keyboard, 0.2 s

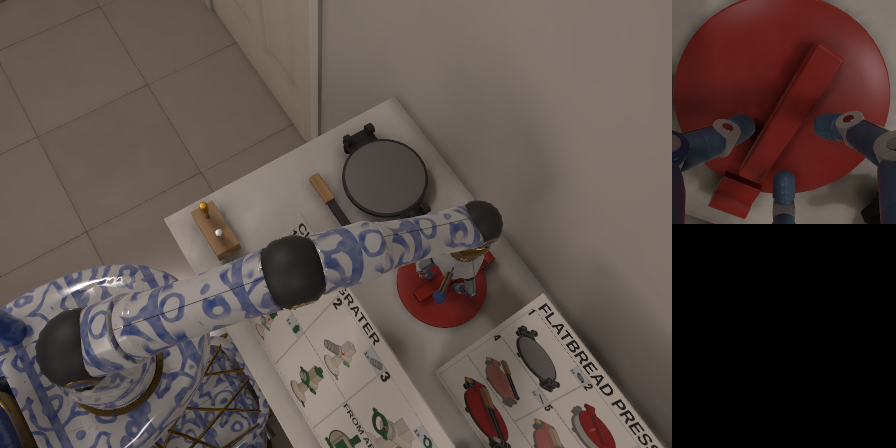R 247 1123 360, 0 100 0, -54 0 84, 50, tips 0 -33 147, 29 16 147, -29 16 147. Base. Camera 1162, 3 92 38, 100 -3 0

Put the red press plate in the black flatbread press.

> f7
